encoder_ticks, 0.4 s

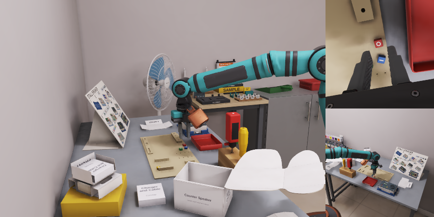R joints 39 10 96 0 74 -127, 602 -431 59, 0 0 -100, -100 3 0, 24. Camera 998 720 515, -24 -94 -26, -96 26 -4
2486,2164,3142,2049,2886,603,24

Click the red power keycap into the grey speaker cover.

2488,2169,3145,2047,2877,601,24
